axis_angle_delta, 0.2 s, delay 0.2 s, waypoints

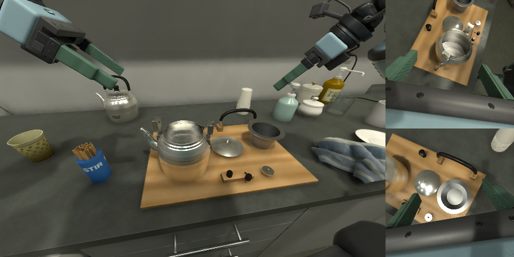R 485 -387 251, 49 30 -82, 52 -85 0, 110. L 491 61 292, 5 -71 -70, -100 -7 0, 110. Base. Head -15 34. Camera 179 -23 347, 80 -21 -56, -26 -97 0

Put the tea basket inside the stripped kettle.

right position: -0.2 -0.2 -4.0; rotation: -0.73 -0.27 -0.63 0.7; gripper: 7.3
left position: 0.0 0.0 -0.1; rotation: 0.18 0.96 0.20 0.1
base: 0.0 0.0 0.1
head: 0.0 -0.1
